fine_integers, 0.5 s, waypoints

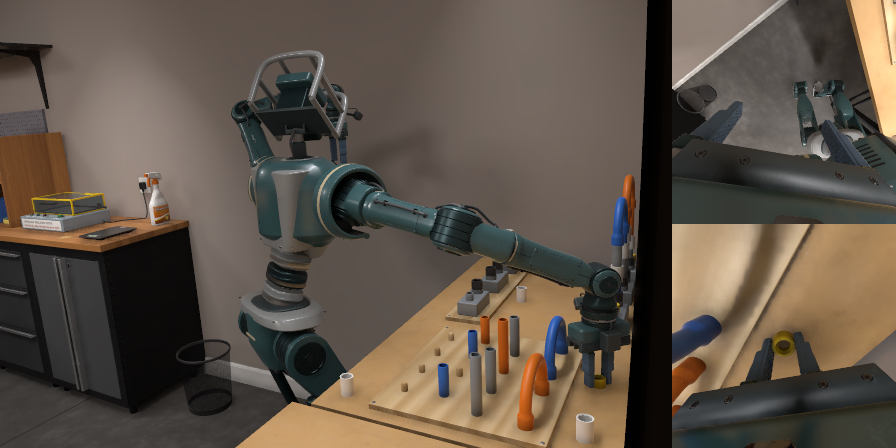R 322 -679 3, -1 -1 -100, 96 -28 -1, 29. L 302 269 412, 0 -1 -100, -27 -96 1, 110. Base. Camera -625 -1344 585, 48 85 -21, 86 -50 -8
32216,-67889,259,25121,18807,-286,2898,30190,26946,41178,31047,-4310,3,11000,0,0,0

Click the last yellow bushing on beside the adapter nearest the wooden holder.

32632,-65708,7494,25150,18837,-181,6,30192,26945,41179,31048,-4310,3,11000,9,12,0
